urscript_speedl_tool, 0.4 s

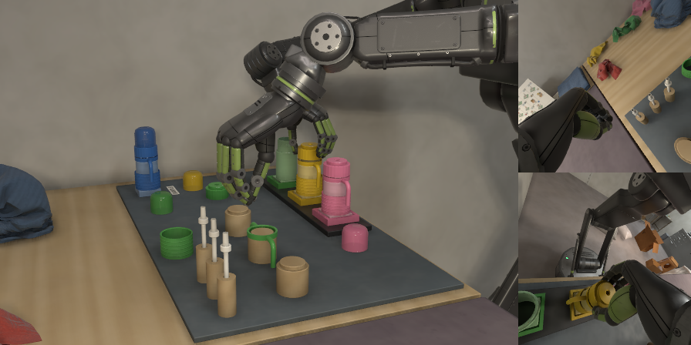R 111 333 1317, 0 100 1, 97 1 -26, 47, tips 15 16 124, 21 79 125, 4 78 125, -12 73 121, -27 75 109. L -18 254 779, 0 100 1, 98 0 18, 0, tips 15 -41 124, 22 -51 126, 4 -50 125, -12 -51 121, -28 -53 110. Base. Camera 470, 0 28 96, 100 1 0

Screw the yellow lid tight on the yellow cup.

speedl(in_tool([-0.003, 0.003, 0.004, 0.01, -0.01, 1.22]), a=5) # right
rq_move(170) # right
set_thumb([0.000, 0.006, -0.003]) # right
set_index([0.000, -0.013, -0.002]) # right
set_middle([0.001, -0.013, -0.003]) # right
set_ring([0.000, -0.007, 0.000]) # right
set_little([0.000, -0.004, 0.000]) # right
speedl(in_tool([0.000, -0.001, 0.001, 0.00, 0.00, 0.00]), a=5) # left
rq_move(254) # left
set_thumb([0.000, 0.000, 0.000]) # left
set_index([0.000, 0.000, 0.000]) # left
set_middle([0.000, 0.000, 0.000]) # left
set_ring([0.000, 0.000, 0.000]) # left
set_little([0.000, 0.000, 0.000]) # left
set_base([0.000, 0.000, 0.000])
